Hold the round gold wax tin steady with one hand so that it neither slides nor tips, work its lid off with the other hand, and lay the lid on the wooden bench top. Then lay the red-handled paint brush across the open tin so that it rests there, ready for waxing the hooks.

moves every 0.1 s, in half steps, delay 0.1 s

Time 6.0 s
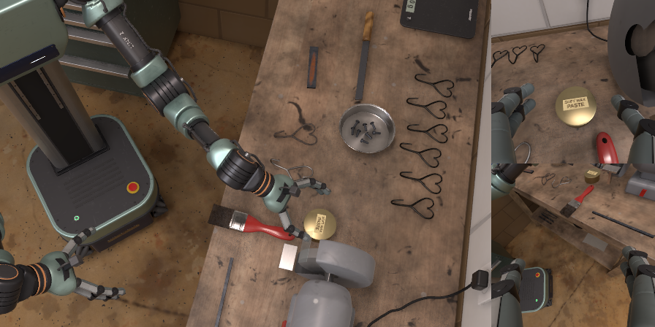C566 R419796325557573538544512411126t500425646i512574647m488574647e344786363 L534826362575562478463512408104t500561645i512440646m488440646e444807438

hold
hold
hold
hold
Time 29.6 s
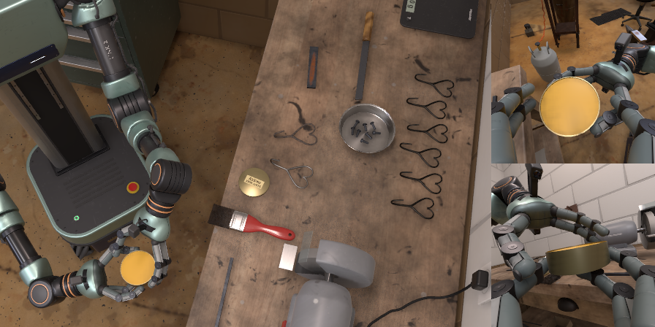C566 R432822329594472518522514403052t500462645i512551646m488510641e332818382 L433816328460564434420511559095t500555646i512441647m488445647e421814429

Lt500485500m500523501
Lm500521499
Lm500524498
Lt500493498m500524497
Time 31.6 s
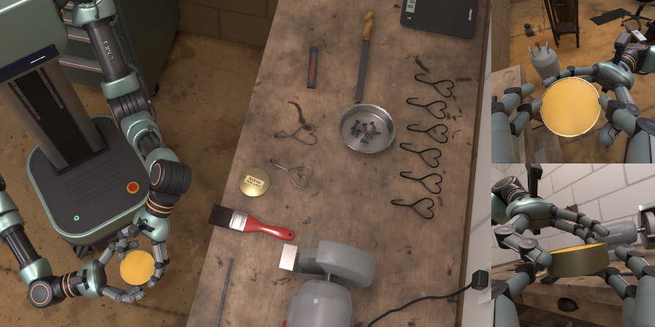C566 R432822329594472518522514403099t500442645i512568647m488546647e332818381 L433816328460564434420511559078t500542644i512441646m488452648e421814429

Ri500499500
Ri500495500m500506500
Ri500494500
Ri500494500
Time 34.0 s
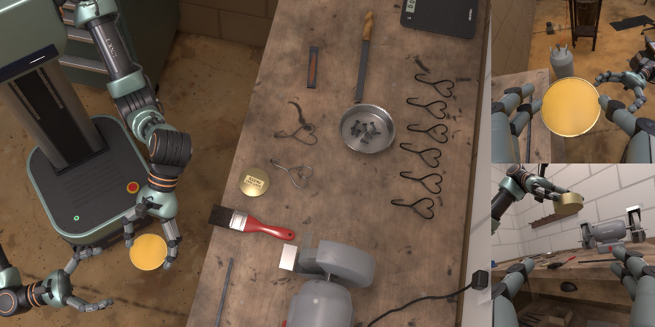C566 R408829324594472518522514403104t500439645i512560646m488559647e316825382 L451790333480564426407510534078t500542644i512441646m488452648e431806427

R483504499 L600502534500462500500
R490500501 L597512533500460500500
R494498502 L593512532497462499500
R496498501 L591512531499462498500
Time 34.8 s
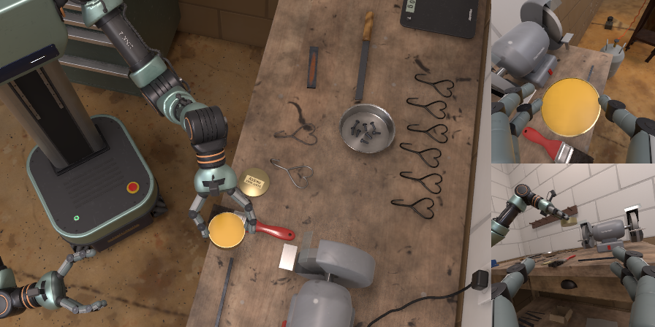C566 R406830324594472518522514403104t500439645i512560646m488559647e315825382 L488795344520564426402510483078t500542644i512441646m488452648e444808440

L585510528500460500500
L585510528500460500500
L585510526499460498500
L587510528499460498500
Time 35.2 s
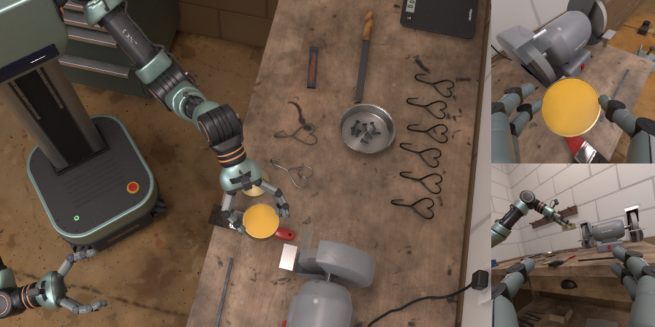C566 R406830324594472518522514403104t500439645i512560646m488559647e315825382 L510799350542564436412510453078t500542644i512441646m488452648e448807442

L589510527500460500500
L589510527500460500500
L592514528499460498500
L587530528499462498500
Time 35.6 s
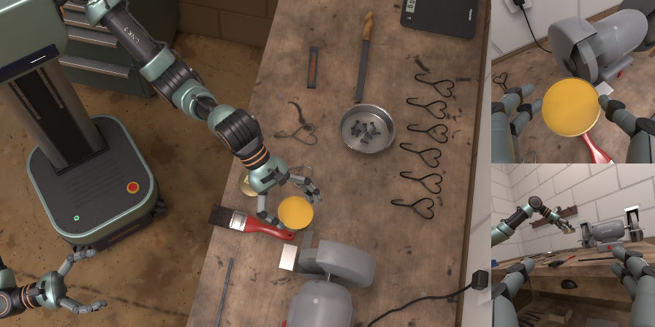C566 R406830324594472518522514403104t500439645i512560646m488559647e315825382 L529802356558564450429510431078t500542644i512441646m488452648e452802441

L578548525499462498500
L556570517500464500500
L530580509500468500500
L509584503502472499500
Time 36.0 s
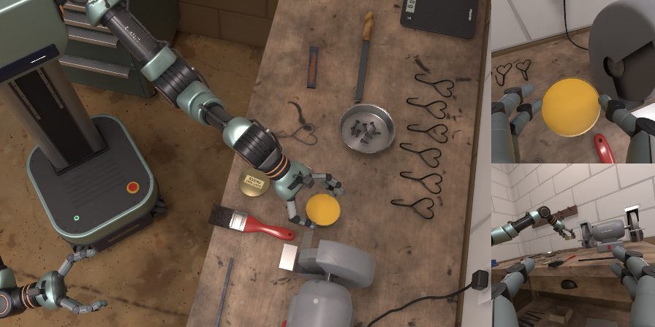C566 R406830324594472518522514403104t500439645i512560646m488559647e315825382 L541817359568565466448510415078t500542644i512441646m488452648e452800439

L498580501501476497500
L494572500499480498500
L494562500500484500500
L496550499500488500500
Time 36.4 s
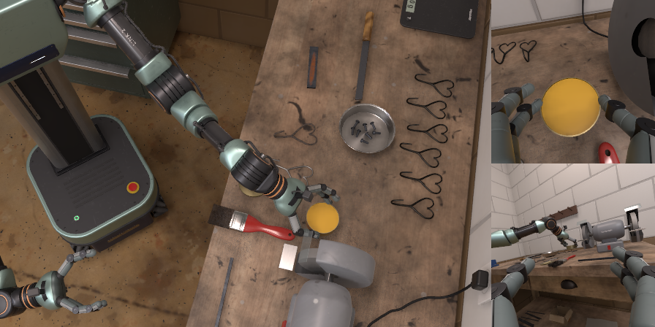C566 R406830324594472518522514403104t500439645i512560646m488559647e315825382 L541832359572564476460511409078t500542644i512441646m488452648e448801436

L496540501500490500500
L497534503
L496524501500496500500
L496516501
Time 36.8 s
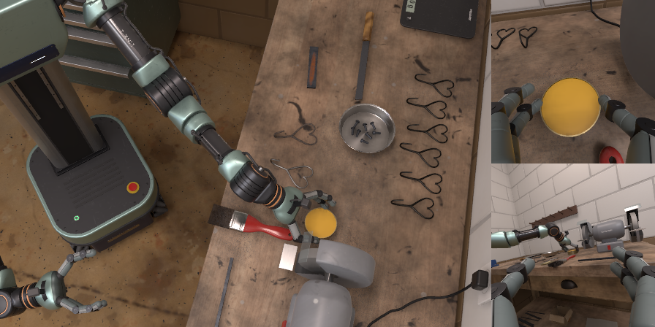C566 R406830324594472518522514403104t500439645i512560646m488559647e315825382 L541839359573564479464511408078t500542644i512441646m488452648e447800434

L496510501
hold
hold
L499498503
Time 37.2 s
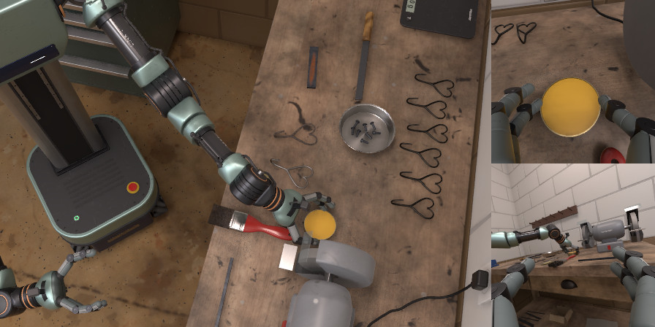C566 R406830324594472518522514403104t500439645i512560646m488559647e315825382 L540840359574564479464511407078t500542644i512441646m488452648e447800433

hold
hold
Lt500486498m500521499
Lt500495500m500507500
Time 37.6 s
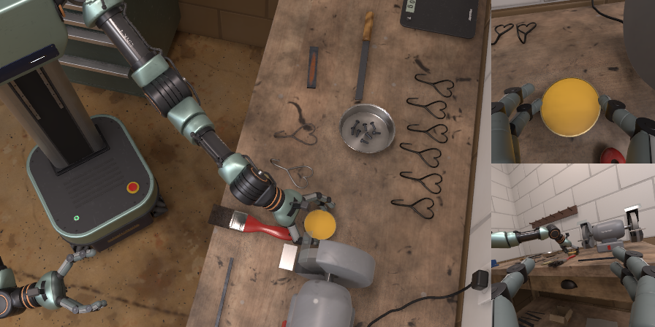C566 R406830324594472518522514403104t500439645i512560646m488559647e315825382 L541840359574564479464511407078t500542644i512441646m488452648e447800433

Lt500501500i500499500m500499500
L497494503t500502500i500497500m500498500
L497478503t500503500i500496500m500497500
L495458504t500504500i500495500m500497500
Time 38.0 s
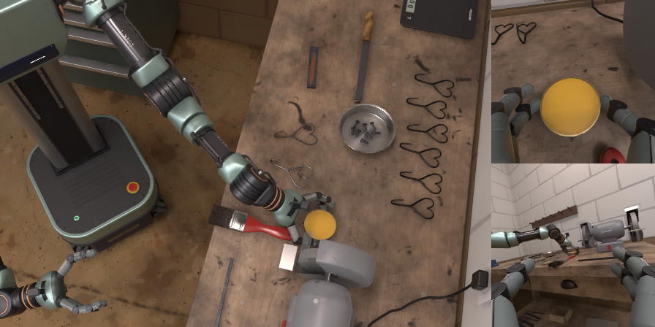C566 R406830324594472518522514403104t500439645i512560646m488559647e315825382 L540838359573564479464511407084t500545644i512438647m488449648e447800434

L486440509t500517501i500492500m500490500
L471436514500502500500t500515501i500495500m500492499
L445448525501504502500i500501500m500496499
L420464533503506501500i500505500m500499499
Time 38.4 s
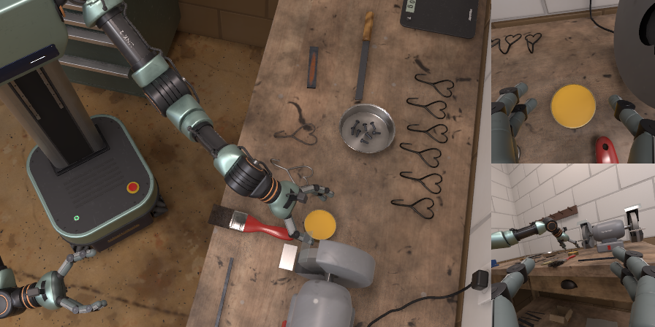C566 R406830324594472518522514403104t500439645i512560646m488559647e315825382 L533827363573565478462511408105t500560645i512434647m488442647e445806437

L405482536503508503500i500506500
L399494532504508505500i500506500
L397500526506508504500
L402502516506508504500
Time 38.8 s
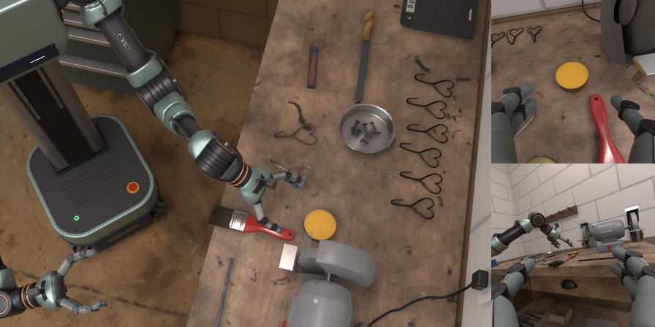C566 R406830324594472518522514403104t500439645i512560646m488559647e315825382 L512826369570567475456512411103t500560645i512440647m488441647e435818444

L409500505504508505500
L419500498503508503500
L429500494503506503500
L437500494503504503500
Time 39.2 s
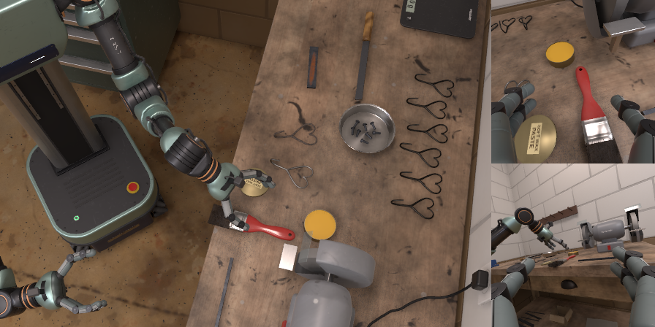C566 R406830324594472518522514403104t500439645i512560646m488559647e315825382 L496826368567570473451513414102t500560645i512441647m488441647e423824444

L446500495503504501500
L454500494
L463498496501502502500
L470498498
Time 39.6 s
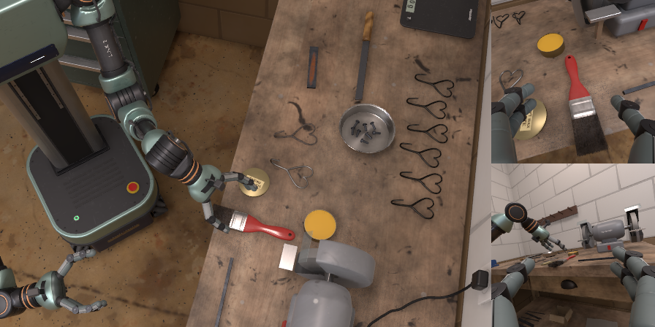C566 R406830324594472518522514403104t500439645i512560646m488559647e315825382 L488826367565570472449514415102t500560645i512441647m488441647e414825442

L481498500
hold
hold
hold
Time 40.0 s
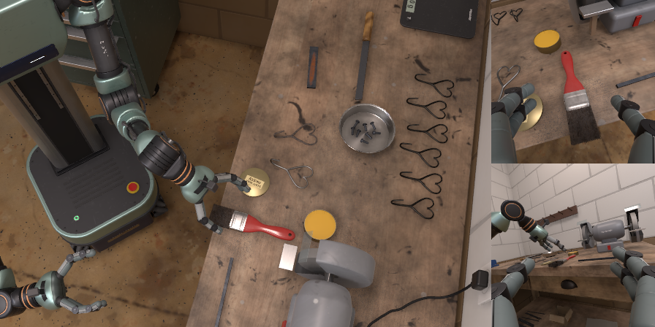C566 R406830324594472518522514403104t500439645i512560646m488559647e315825382 L485826366565571472449514415102t500560645i512441647m488441647e411825441

hold
L506514498t500497501i500503500m500502500
L511530494t500489501i500512500m500511500
L516542492t500489500i500512500
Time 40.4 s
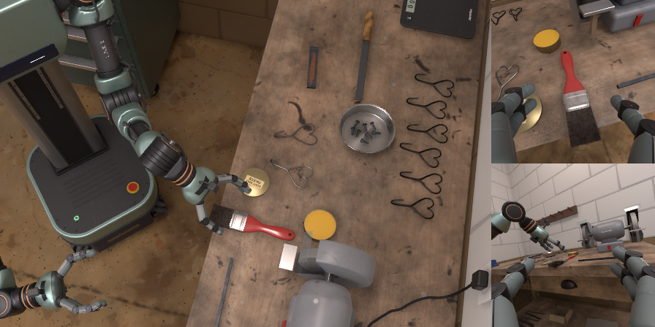C566 R406830324594472518522514403104t500439645i512560646m488559647e315825382 L487830365565571473449514415090t500554646i512447647m488447647e412825442

L518544492t500491500i500511500m500511500
L516540492t500495500i500505500m500504500
L513534494t500496500i500503500m500504500
L509526497t500502500i500504500m500503500
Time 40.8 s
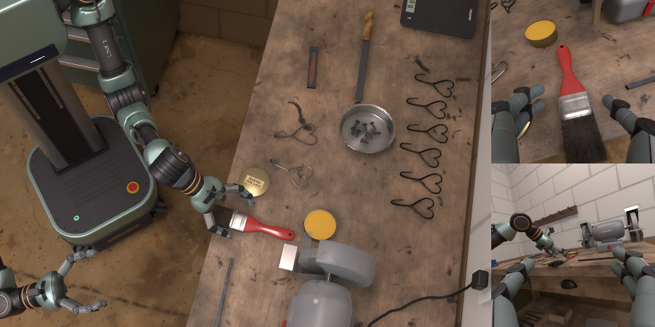C566 R406830324594472518522514403104t500439645i512560646m488559647e315825382 L490838364565571473449514415076t500548646i512454647m488454647e415826444

L508520497t500489500i500514499m500514499
L506516498t500501500i500501500m500501500
L506512498t500487499i500507500m500508500
Lt500502499i500494500m500494500
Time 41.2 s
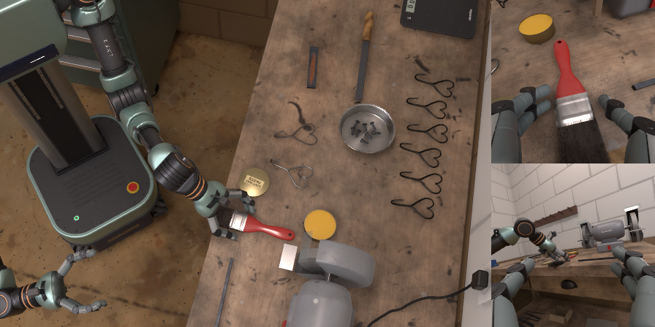C566 R406830324594472518522514403104t500439645i512560646m488559647e315825382 L492842363565571472449513415062t500541646i512462647m488462647e416826444

Lt500502500i500495500
L499500503t500506500
Lt500505500
Lt500499500m500509500
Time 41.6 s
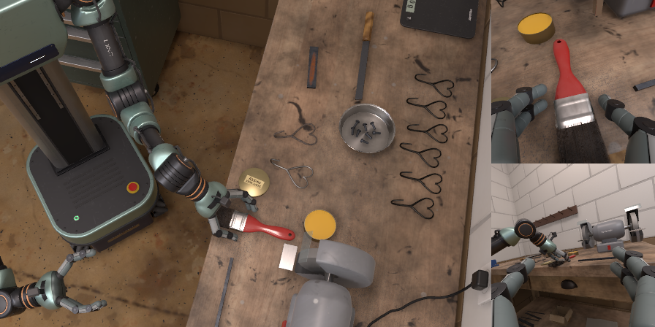C566 R406830324594472518522514403104t500439645i512560646m488559647e315825382 L492842363565571472449513415070t500544645i512456647m488456647e416826444

Lt500500501m500517501
Lt500485500
L499500503502500499500t500483500m500515501
Lm500516499
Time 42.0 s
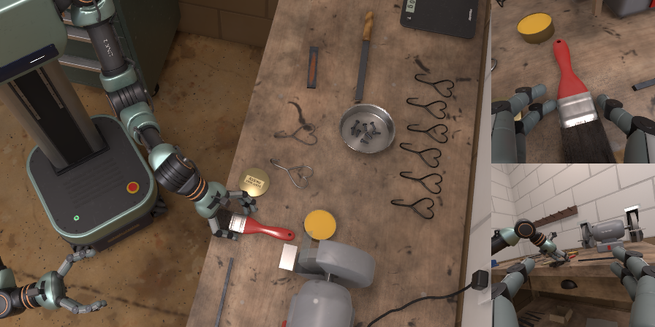C566 R406830324594472518522514403104t500439645i512560646m488559647e315825382 L492842363565571472449513415054t500535646i512456647m488470648e416826444

L501500502t500491499m500517499
Lm500519497
Lm500518497
Lt500491499
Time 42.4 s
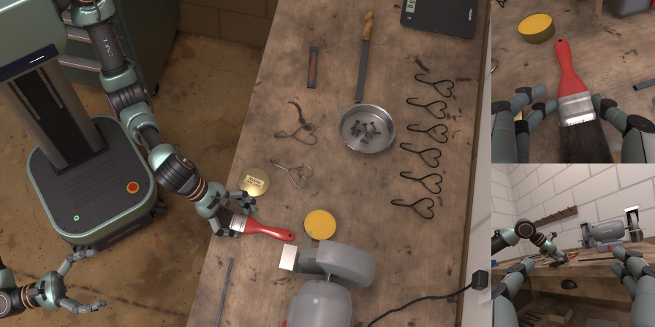C566 R406830324594472518522514403104t500439645i512560646m488559647e315825382 L492842363565571473449514415053t500534646i512456647m488471650e416826444

hold
hold
L500482500
L501462502
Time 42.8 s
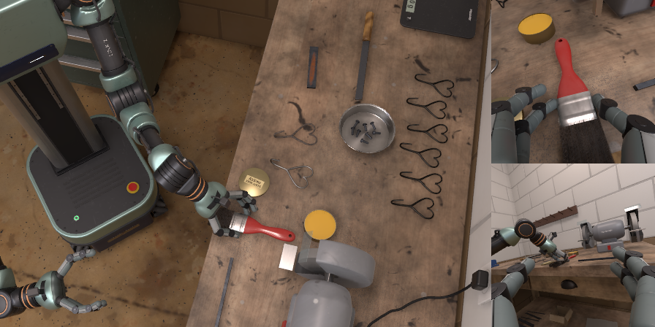C566 R406830324594472518522514403104t500439645i512560646m488559647e315825382 L492840363565571473449514415053t500535647i512456647m488472650e416826444

L509438501
L522430501500504500500
L549434502500510500500
L575446504500516500500
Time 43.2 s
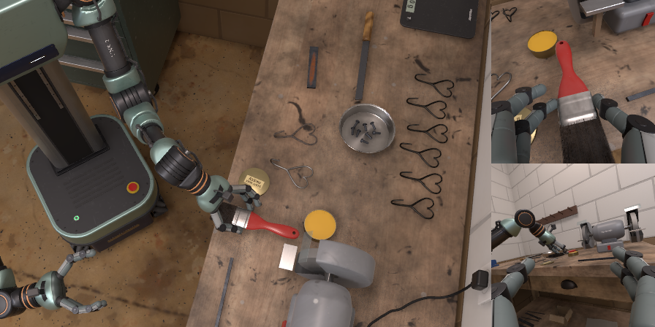C566 R406830324594472518522514403104t500439645i512560646m488559647e315825382 L499828363564571470445514417053t500535647i512456647m488472650e423822441

L596464504500520500500
L604478503498522501500
L602486504498522501500
L592490505499520498500
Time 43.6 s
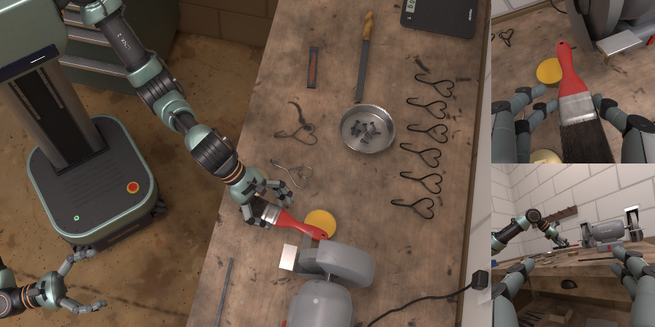C566 R406830324594472518522514403104t500439645i512560646m488559647e315825382 L520824363558571461434514426053t500535647i512456647m488472650e442815445

L583494504499518498500
L575504502499516498500
L562516502498512501500
L547528503498510501500
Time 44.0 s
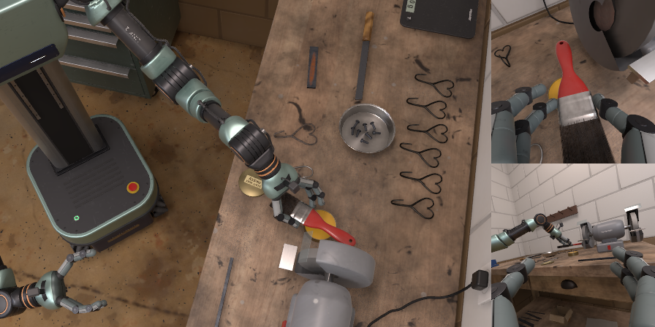C566 R406830324594472518522514403104t500439645i512560646m488559647e315825382 L535826363554571455427513434053t500535647i512456647m488472650e452807447

L528534501
L511536501499504498500
L503530501
L499524503
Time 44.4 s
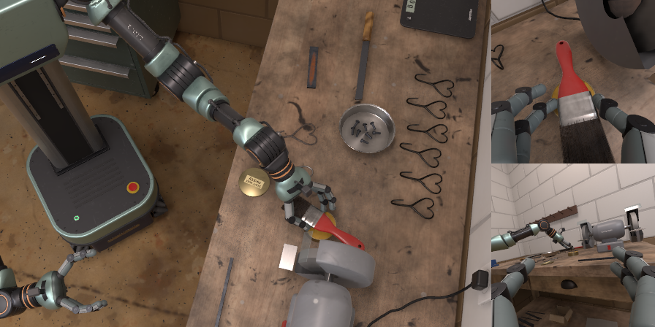C566 R406830324594472518522514403104t500439645i512560646m488559647e315825382 L538833363553571453425514435053t500535647i512456647m488472650e454806448

L496516501
L496514501
hold
hold
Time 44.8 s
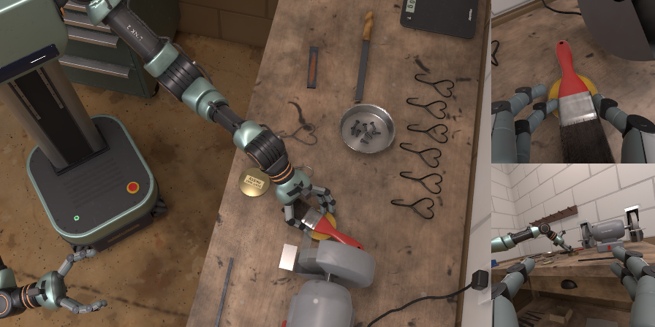C566 R406830324594472518522514403104t500439645i512560646m488559647e315825382 L538836363553570453425514435053t500535647i512456647m488472650e453807448

hold
hold
hold
L496500501
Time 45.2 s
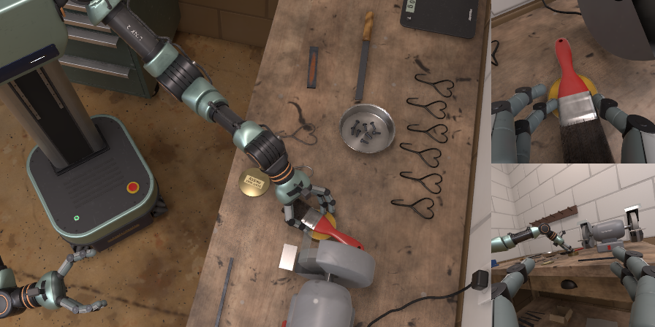C566 R406830324594472518522514403104t500439645i512560646m488559647e315825382 L538836363553570453425514435053t500535647i512456647m488472650e453807448

hold
hold
Lt500495499m500509498
Lt500501500m500501500
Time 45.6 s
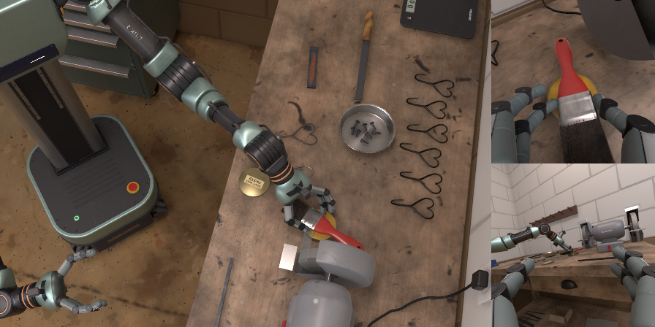C566 R406830324594472518522514403104t500439645i512560646m488559647e315825382 L537836363553570453425514435054t500535647i512456647m488471650e453807448

Lt500502500i500498500m500499500
L498496501t500503500i500497500m500498500
L498478501t500504500i500495500m500496499
L497456503t500507500i500492500m500491498
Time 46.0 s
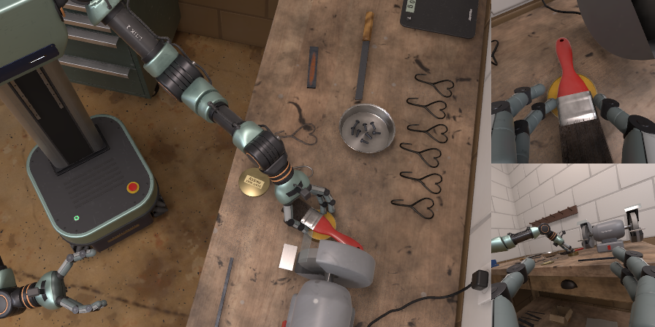C566 R406830324594472518522514403104t500439645i512560646m488559647e315825382 L537834362553570453425514435061t500539647i512453647m488468650e453807448

L491434510t500508499i500491500m500483497
L482424516i500495500m500487497
L474424523t500503499i500501500m500493498
L467426528i500504500m500499499
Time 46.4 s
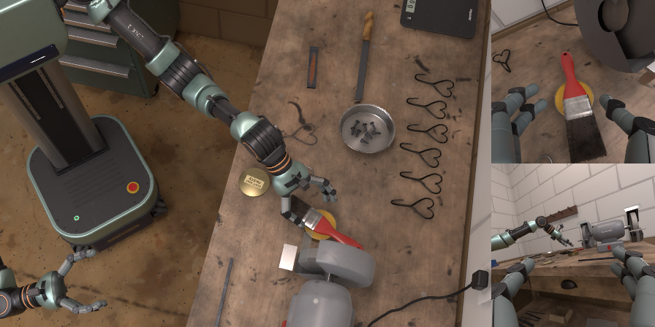C566 R406830324594472518522514403104t500439645i512560646m488559647e315825382 L534819366553570453425514435077t500546646i512448647m488455647e454806450

L464438531i500506500
L466444530i500507500
L469456527i500506500
L472460522m500501500
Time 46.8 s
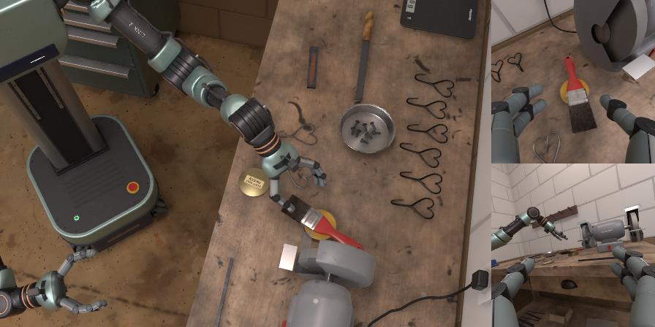C566 R406830324594472518522514403104t500439645i512560646m488559647e315825382 L527809371553570453425514435073t500546646i512455647m488455647e455808455

L477468520
L480472517
L489484510t500499500
L495492504
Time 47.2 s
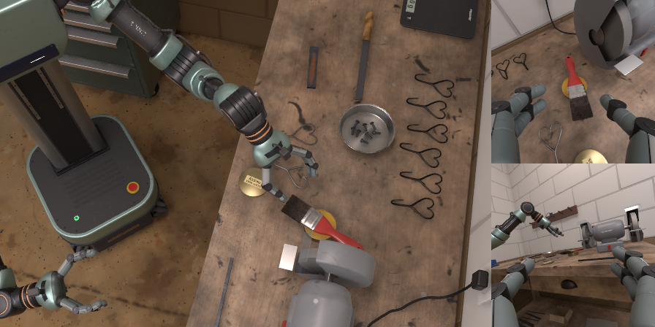C566 R406830324594472518522514403104t500439645i512560646m488559647e315825382 L524805374553570453425514435073t500546646i512456647m488456647e456808456

hold
hold
hold
hold
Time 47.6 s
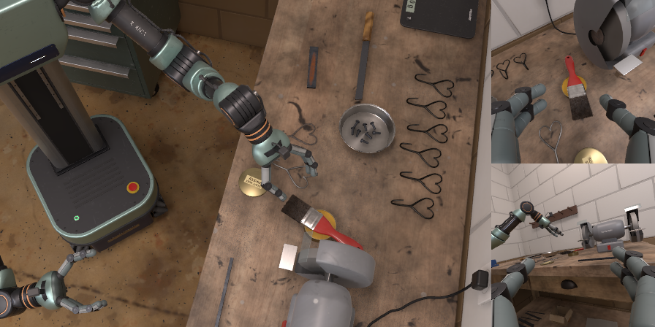C566 R406830324594472518522514403104t500439645i512560646m488559647e315825382 L524805374553570453425514435072t500545646i512456647m488456647e456808456

hold
hold
hold
hold
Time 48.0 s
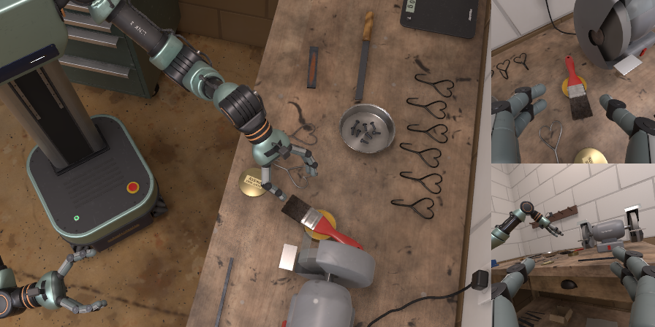C566 R406830324594472518522514403104t500439645i512560646m488559647e315825382 L524805374553570453425514435072t500545646i512456647m488456647e456808456

hold
hold
hold
hold
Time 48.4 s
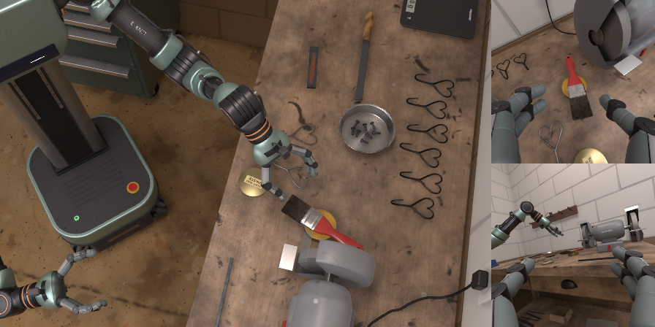C566 R406830324594472518522514403104t500439645i512560646m488559647e315825382 L524805374553570453425514435072t500545646i512456647m488456647e456808456

hold
hold
hold
hold
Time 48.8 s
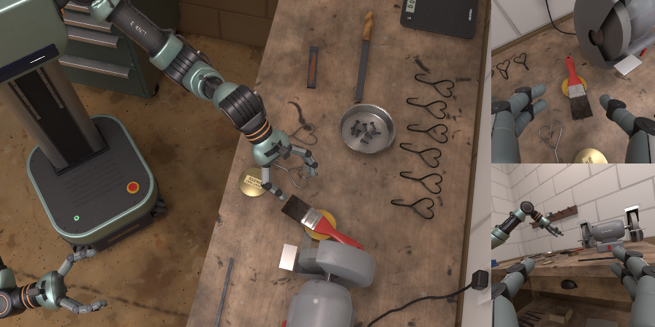C566 R406830324594472518522514403104t500439645i512560646m488559647e315825382 L524805374553570453425514435072t500545646i512456647m488456647e456808456

done
